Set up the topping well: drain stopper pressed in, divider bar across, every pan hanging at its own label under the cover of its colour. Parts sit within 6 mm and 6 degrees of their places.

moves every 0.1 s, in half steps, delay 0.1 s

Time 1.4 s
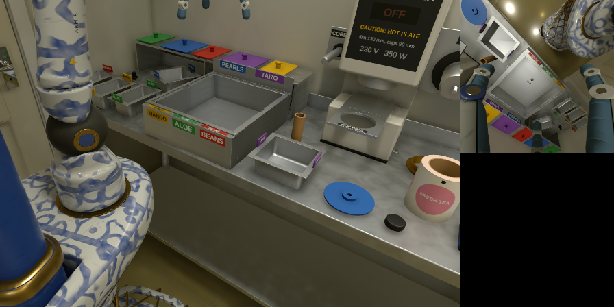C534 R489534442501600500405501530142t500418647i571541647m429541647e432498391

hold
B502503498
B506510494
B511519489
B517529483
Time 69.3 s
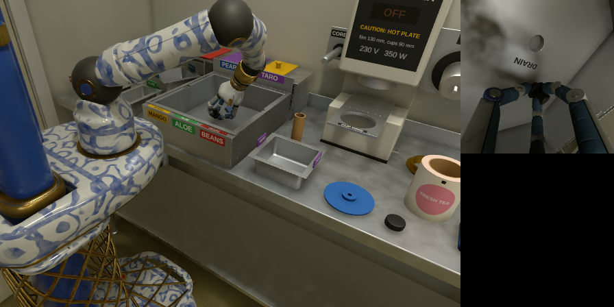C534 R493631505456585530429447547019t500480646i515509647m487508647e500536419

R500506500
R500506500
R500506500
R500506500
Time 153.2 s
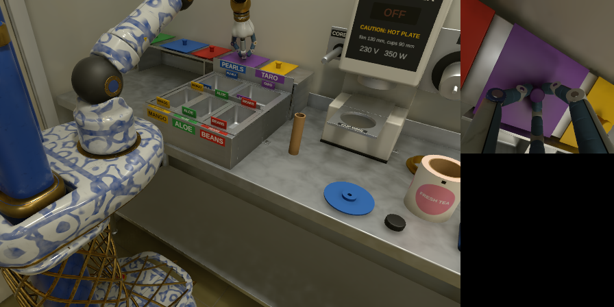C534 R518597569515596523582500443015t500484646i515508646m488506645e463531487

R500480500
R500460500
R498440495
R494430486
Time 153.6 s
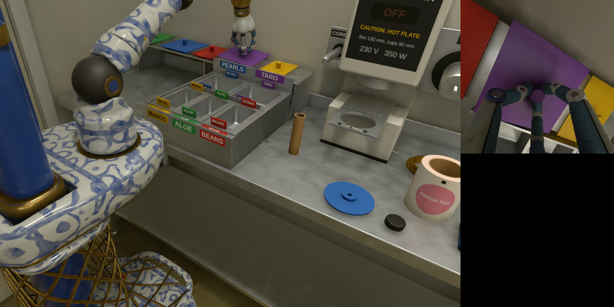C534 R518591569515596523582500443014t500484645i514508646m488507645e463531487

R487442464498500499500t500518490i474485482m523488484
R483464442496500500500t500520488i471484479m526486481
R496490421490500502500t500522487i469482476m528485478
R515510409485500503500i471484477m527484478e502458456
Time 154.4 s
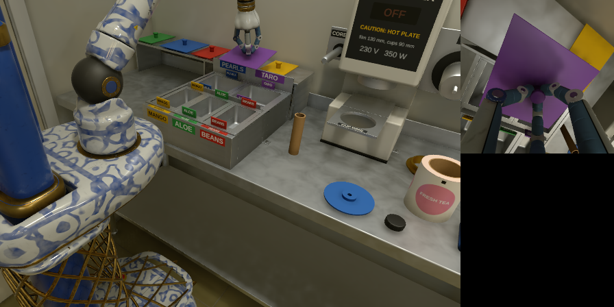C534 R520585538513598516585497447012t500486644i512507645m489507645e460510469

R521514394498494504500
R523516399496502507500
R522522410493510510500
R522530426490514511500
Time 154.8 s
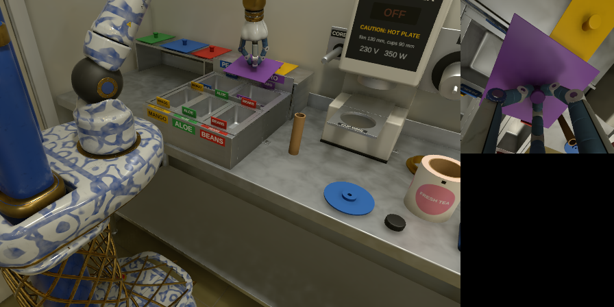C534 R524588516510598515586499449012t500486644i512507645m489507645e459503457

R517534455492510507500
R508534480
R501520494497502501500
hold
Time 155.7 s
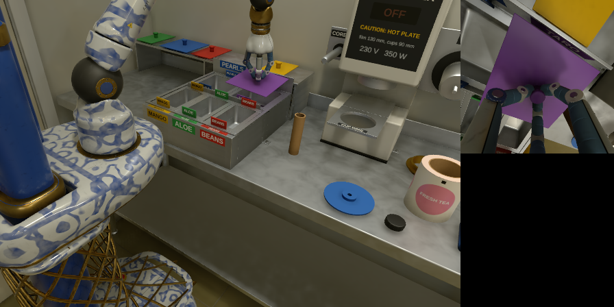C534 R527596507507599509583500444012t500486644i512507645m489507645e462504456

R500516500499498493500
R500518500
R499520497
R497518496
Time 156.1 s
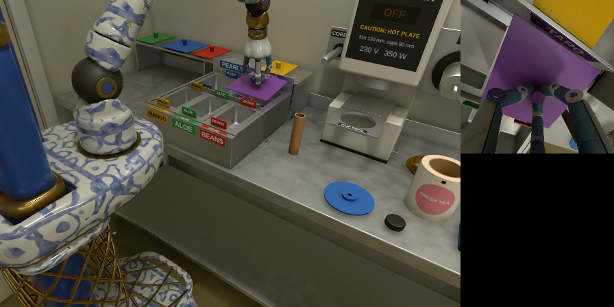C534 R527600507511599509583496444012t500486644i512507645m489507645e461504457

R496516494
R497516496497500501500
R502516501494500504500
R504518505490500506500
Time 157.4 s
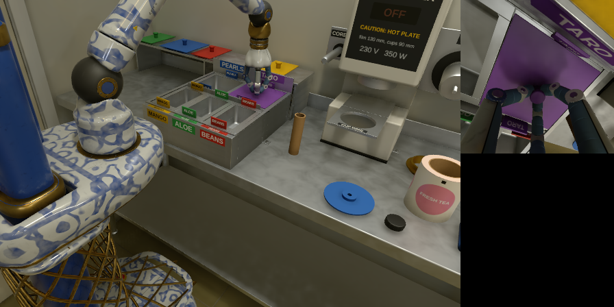C534 R527609507506600501583496445012t500486644i512507645m489507645e466510462

Rt500499500i501500500m500501500
R500504500t500499500m499501500
Rt500498500i501501500m499501500
Rt500498500i501501500m498501500
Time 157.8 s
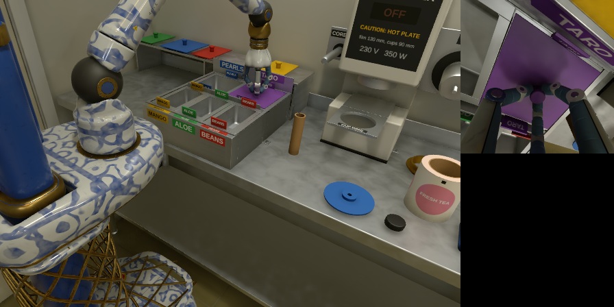C534 R527609507506600501583496445015t500484645i514508646m488508645e466510462

R501498498t500494500i506504500m493504500
R500482500t500485501i513508500m486508501
R501462503t500485502i513508501m485508501
R505448512501498498500t500490501i510505501m490505501
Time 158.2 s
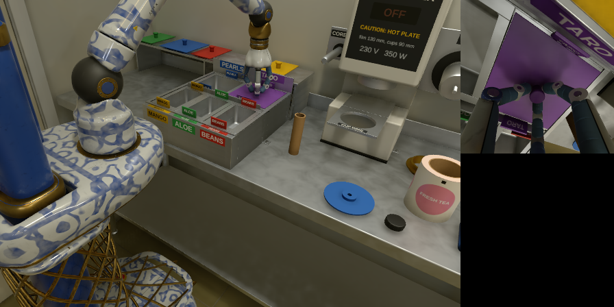C534 R527608507505600501583496445028t500478645i519511646m482511645e466509462

R511444526503494495500
R524448550507488490500t500499500
R534456569511484488500
R540460579512484486500
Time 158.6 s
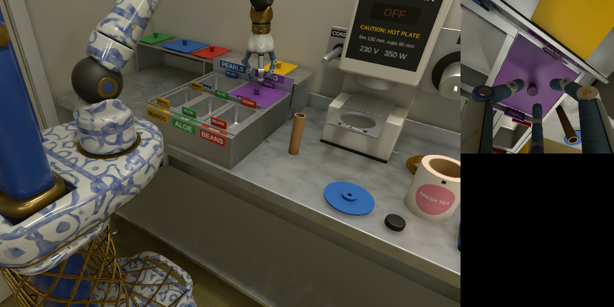C534 R530596513509599504586494449049t500468646i528516647m472516646e464508462

R541462582513484484500
R541462582513484484500
R541464577513484484500
R538478571510484485500
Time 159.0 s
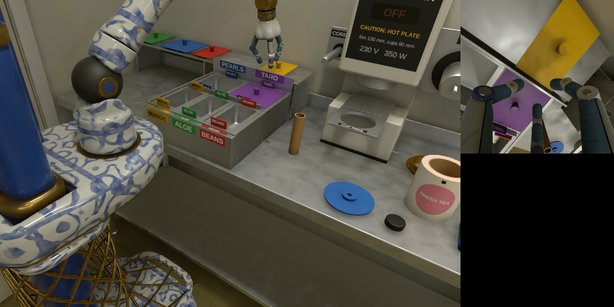C534 R539588531518597514590489459049t500467646i528516647m472516646e468515468

R532494559509488487500
R525510540506494492500
R517520520505498496500
R507516508
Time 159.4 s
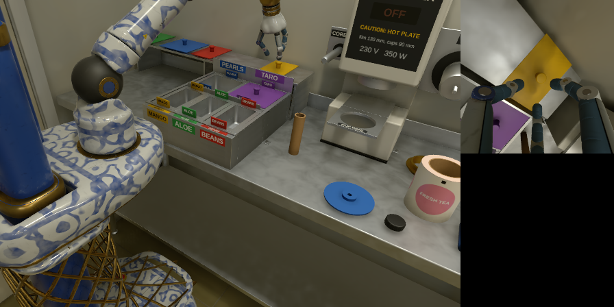C534 R546586544525594521592483466049t500467646i528516647m472516646e472523473

hold
hold
hold
R507518504t500502500i497499500m502499500
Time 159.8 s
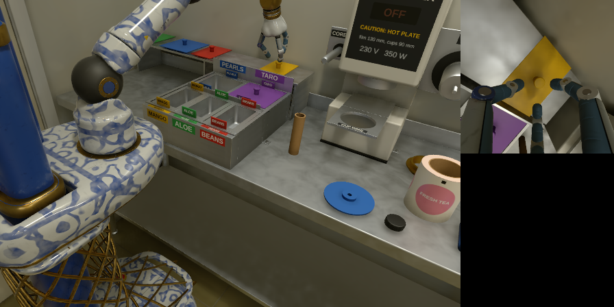C534 R547588545526594522592483466049t500467646i528516647m472516646e473524474

R512536508t500504500i496498500m504498500
R515544510t500504500i496498500
R513536509t500504500i496498500m504498500
R506520505t500504500i496498500m504498500
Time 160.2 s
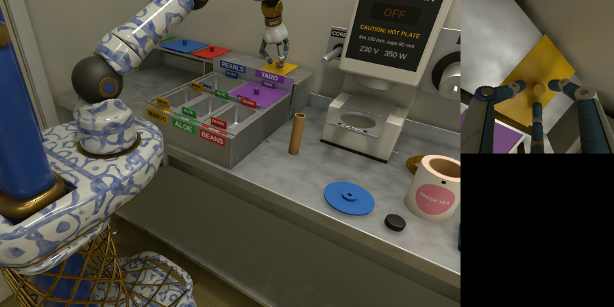C534 R549595546526594522592483466041t500471646i525514647m475514646e475528476

R502506501t500504500i496498500m504498500
R500500500t500504500i496497500m504498500
Rt500504500i496497500m504497500
Rt500504500i496497500m504497500
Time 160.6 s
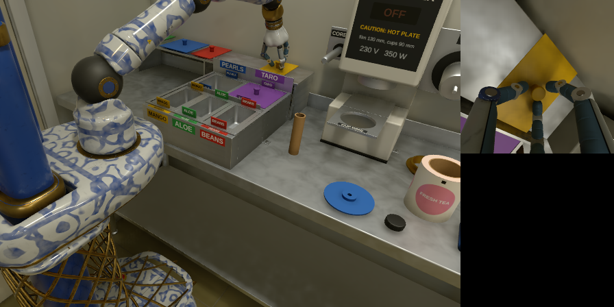C534 R550597547526594522592483466032t500476646i521512647m480512646e476530476

Rt500504500i495498500m504497500
Rt500504500i495498500m504498500
Rt500504500i495498500m504498500
Rt500504500i495497500m504498500
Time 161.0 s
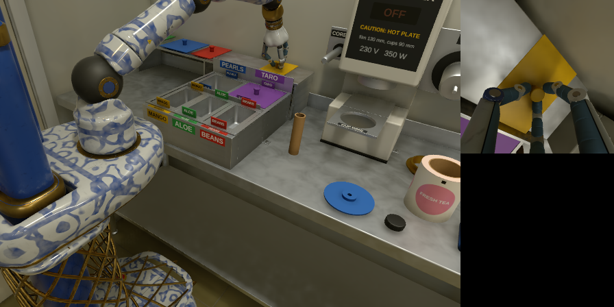C534 R550597547526594522592483466022t500481646i516509647m484509647e476530477

Rt500504500i498498500m504498500
Rt500501500m501500500
Rt500509495i486492492m512493493
Rt500519489i475485482m523486483
Rt500526484i468481473m531482475
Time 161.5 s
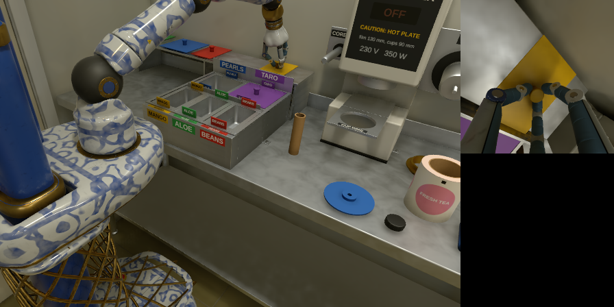C534 R550597547526594522592483466016t500483646i513508647m487508646e476530476

Rt500522487i472483478m527484479
Rt500517491i479486485m521488486
R500496500
R500480500
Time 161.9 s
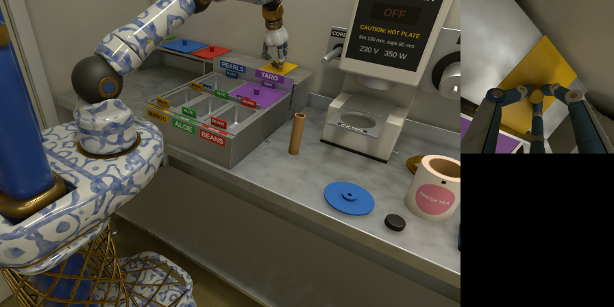C534 R550597547526594522592483466014t500484645i512508646m488507645e476530476

R498462499
R497444496
R491434491
R474440471t500518491i477485484m522486485
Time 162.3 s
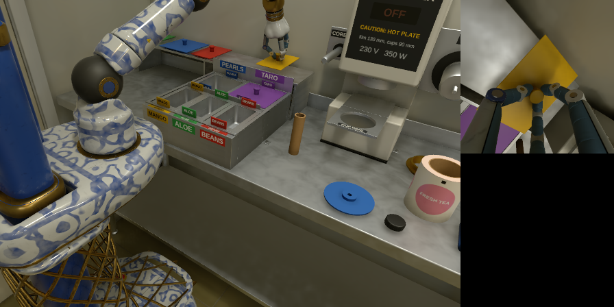C534 R550587547526594522592483466014t500484645i512508646m488507645e475529476

R457456448t500520489i475484481m525485482
R451476425t500523487i472482478m527483479e452408435
R453496413497502501500t500524486i471481477m529483478e455418430
R453506408e453430433
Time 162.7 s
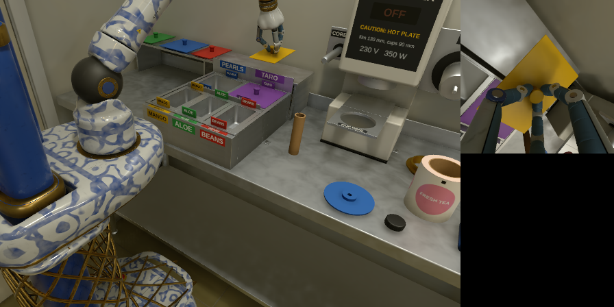C534 R541580534526594523592483465014t500484646i512508646m488507645e467513467

R453506408498500504500
R455506412
R462506422
R471506442t500524486i474483479m526481479
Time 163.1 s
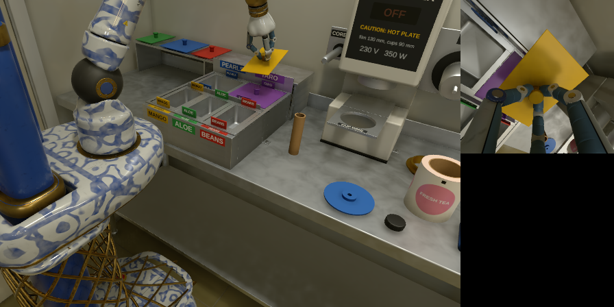C534 R531581515526594522592483465011t500484645i510506645m490508645e457500452

R482504461
R492502480
R496500494t500519490i480486486m519483485
R498500499497500501500t500517491i483488488m517484487
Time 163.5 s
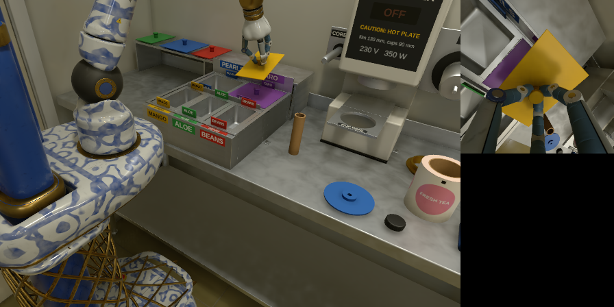C534 R528582508525594522592483465011t500484645i510506645m490508645e452496447

R500500500t500518490i481487486m518483486
Rt500521488i478485483m521482483
Rt500524485i474483478m525480478
B500505500
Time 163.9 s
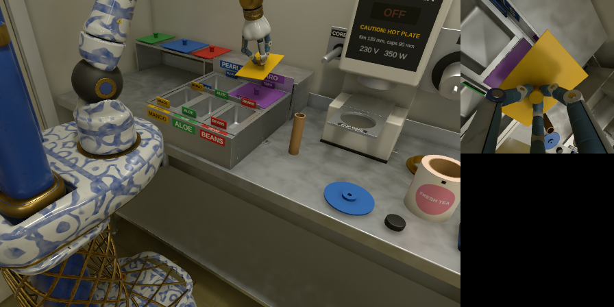C534 R528582508525595521592483465011t500484645i510506645m489508645e452496447

Rm525479478 B500512500
Ri475483479 B499521500
B499530500
B499537500
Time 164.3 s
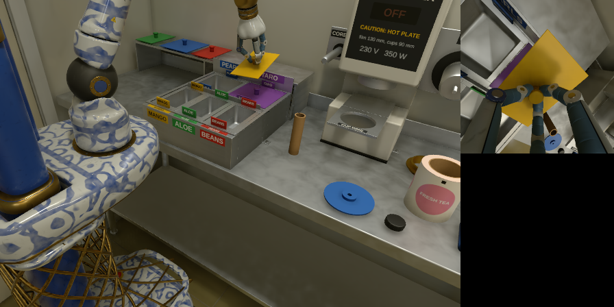C534 R522582511525595521592483466011t500484645i510506645m489508645e448496449

B499542500
B498546499
Rm524478478 B498550499
B498551500
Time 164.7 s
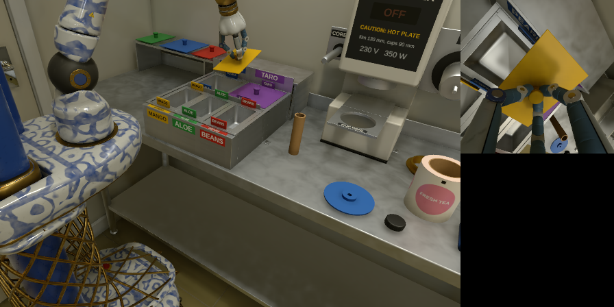C534 R507582521525595521592483465011t500484645i510506645m489508645e433496459

B499550500
B499548500
B499544500
Ri476484480m524478478 B498538500
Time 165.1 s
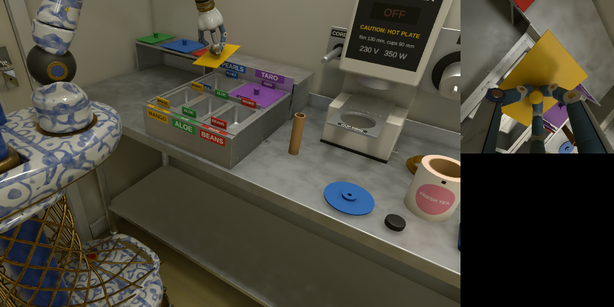C534 R489582533525595521592483465011t500484645i510506645m489507645e415496470

B499532499
B499524499
B500515500
B500507500
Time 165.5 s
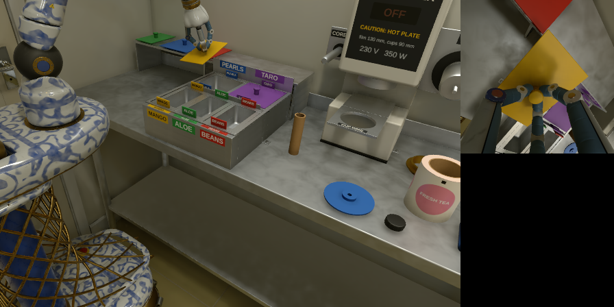C534 R478582540525595521592483465011t500484645i510506645m489507645e403496478

hold
hold
hold
Ri477484481m523477478
hold
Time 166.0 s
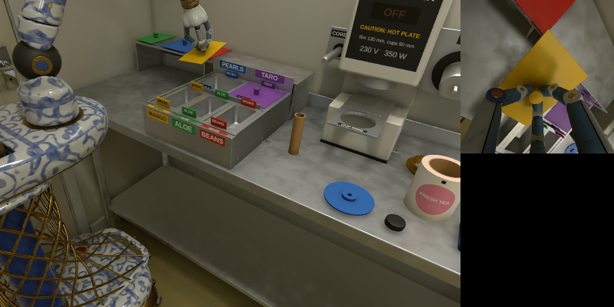C534 R478582540525595521592483465011t500484645i510506645m489507645e402496479

hold
R493502483499500502500
R488506462495500504500
R480510438492502507500
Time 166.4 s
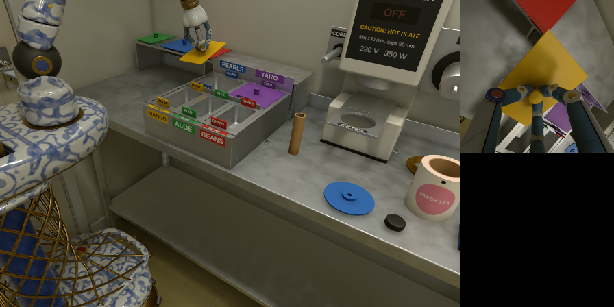C534 R477583539525595521592484465011t500484645i510506645m489507645e401496478

R474512419490502511500
R468514409489502512500
R468516405486502513500t500525485i478484482m523477478
R468516405486502513500
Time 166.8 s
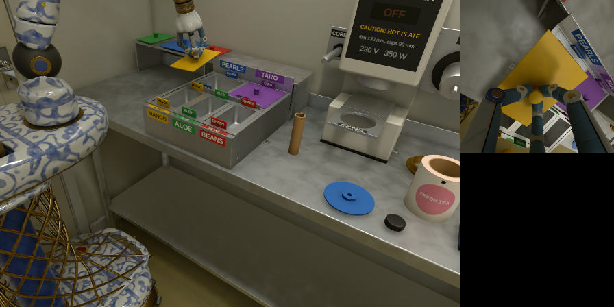C534 R472585522519597514593487465011t500484645i510506645m489507645e397493473

R470518406486502513500
R472524416489500512500
R477532432490500511500
R486536457
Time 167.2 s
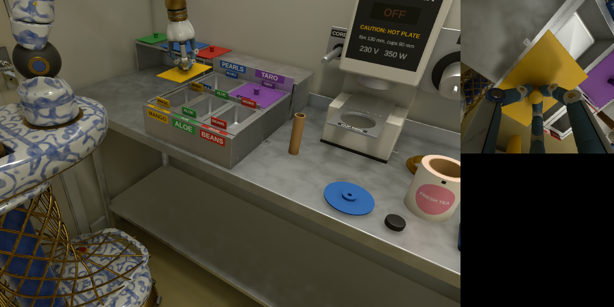C534 R465590503510599506593493465011t500484645i510506645m489507645e393491467

R494532481496502503500
R498518495i479485483m523476478
Rt500523487i482486486m520477481
R500500500t500518491i488489492m514480487
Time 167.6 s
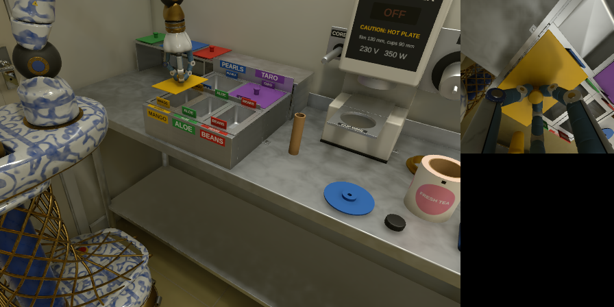C534 R463596497507600503593494465011t500484645i510506645m489507645e394491467

Rt500518490
R500500500
R500502500503498499500t500522488i487489491
R499504497506498496500
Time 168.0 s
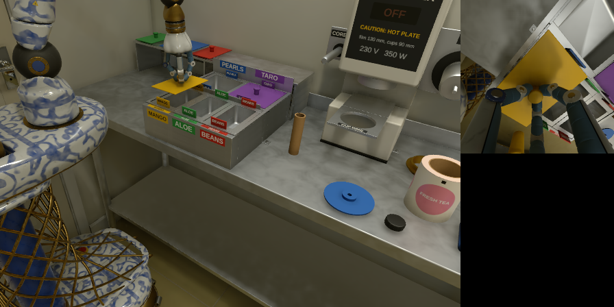C534 R463596497507600503593494465012t500483646i510506646m488506645e395491468

R499508497510500494500
R499508497512500495500
R499508497512498495500
R501508498509498496500t499523487i486489490m516480486
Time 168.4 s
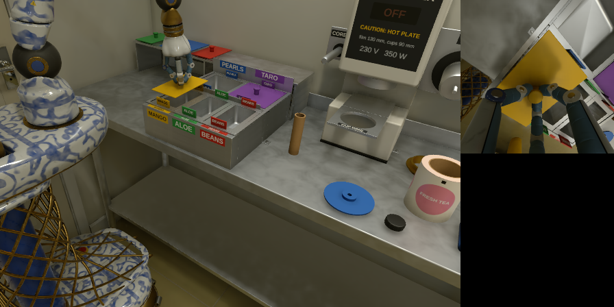C534 R463598496510599509593494465012t500483646i510506646m488506645e393491466

R501512498t499525485i483487487m519479483
R498518499t499527483i480485485m522478480
R497520496i479484483m523477478
R496518495t499526484
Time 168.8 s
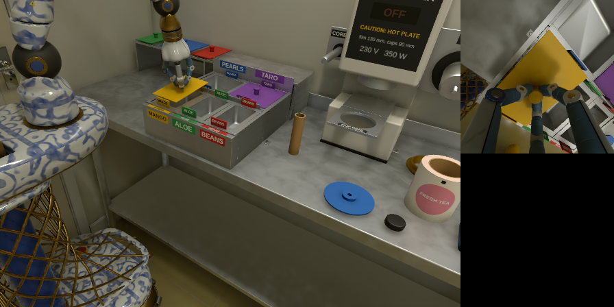C534 R463601496512598513594493466011t500484645i510506646m488506645e394491466

R497516496497500501500i480485484
R500518500495500504500
R504518505492500507500
R504518506489500508500
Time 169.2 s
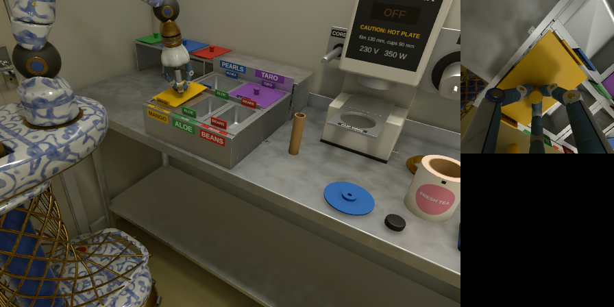C534 R462605496511599511594494466011t500484645i509506645m488506645e396492467

R502514505491500504500
R502512501495500502500
hold
hold
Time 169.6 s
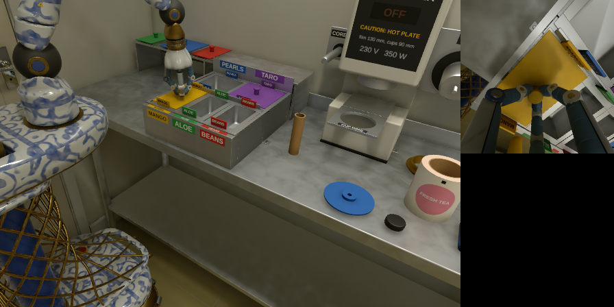C534 R463608496507600505594495466011t500484645i509506645m488506645e400494470

R500502500t499520489i485488489m520484485
R498504499t500507497i495496497m506493496
Rt500499500i501500500m499500500
Rt500498500i501500500m499500500
Rt500498500i501500500m498500500
R500498500t500498500i502501500m498500500
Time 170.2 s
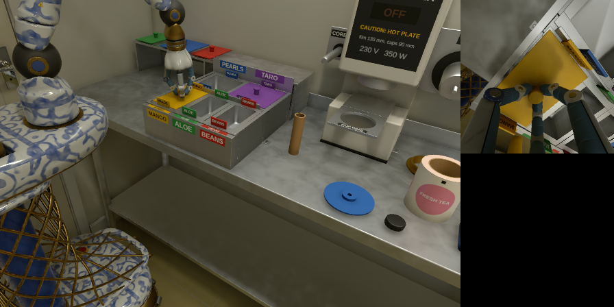C534 R463609496507600505594495466015t500481646i511507646m487508645e401494470

R500480500t500494500i506504500m494503500
R498462504t500486501i514508500m488507501
R490452520502498501500t500485501i515509500m487508501
R482452540503494499500t500490501
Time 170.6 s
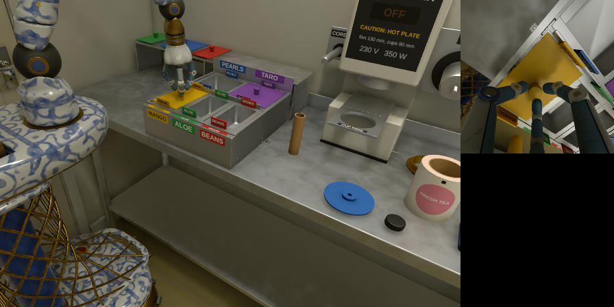C534 R462603497507600505594495466033t500472646i519511646m480511646e398493469

R474464568505492498500t500498500
R467480586508490497500
R461488597508488497500m499501500
R460488599508488497500
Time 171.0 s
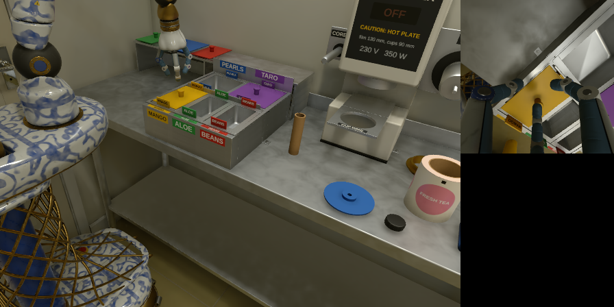C534 R456597512508599510596495472049t500467647i528516646m472516646e393491469

R462488600510488498500
R462488600511488497500
R463486598509488496500
R460486599509488496500
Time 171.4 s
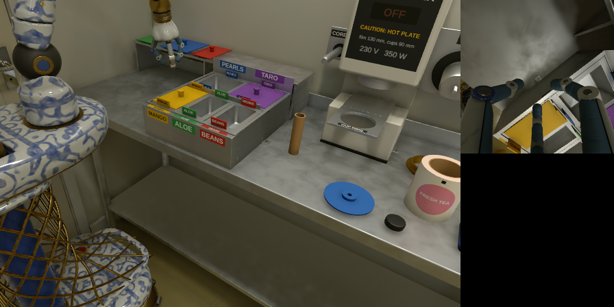C534 R448594534509598517598494480049t500467646i528517646m472516647e392492474

R462488600509488496500
R463488598509488496500
R461488597509488496500
R460486599509488496500
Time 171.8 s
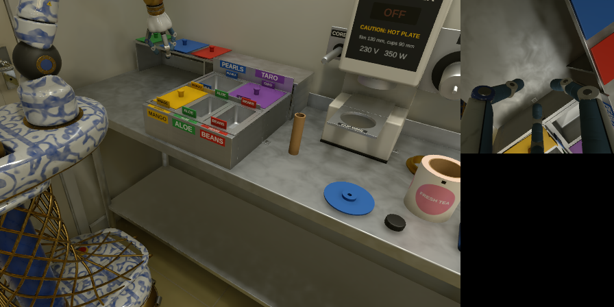C534 R440591556511597523599492489050t500467646i528517646m472516647e393494480

R462486600509488496500
R462488600510488494500
R462488600510488494500
R461488597510490494500e507524544
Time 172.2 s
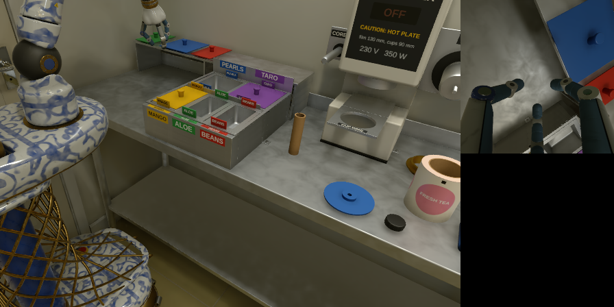C534 R431589578512595530599488497050t500467646i528517646m472516647e393497489

R463488598510490494500e506526546
R463488598510488494500
R462488600510488494500
R462488600510488494500
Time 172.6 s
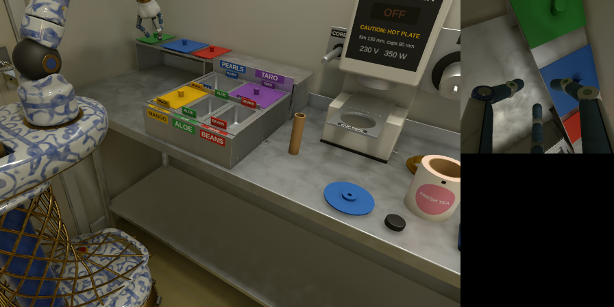C534 R423586599513592536599484504050t500467646i528517646m472516647e394503500

R463488598508490493500
R464490596508490493500
R468498592508490493500
R475506584508490493500
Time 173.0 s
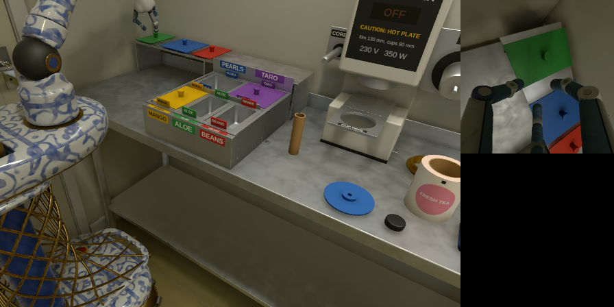C534 R415584621514590542597479511050t500467646i528517646m472516647e392513514

R487518561506494496500
R498524535
R504516513
hold
